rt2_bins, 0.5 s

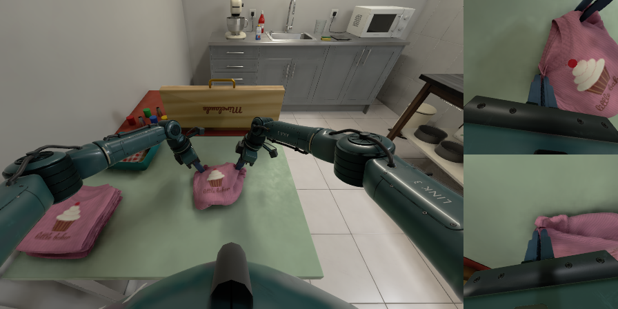R 607 -29 823, 4 35 -94, -100 6 -2, 4. L 591 121 825, 5 -37 -93, -89 -43 12, 4. Base. Head 0 43. Camera 113 0 1349, 73 0 -68, 0 -100 0

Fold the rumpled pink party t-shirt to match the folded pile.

0 112 126 167 127 120 130 246 116 128 167 133 115 115 247 128 128 128 128 128
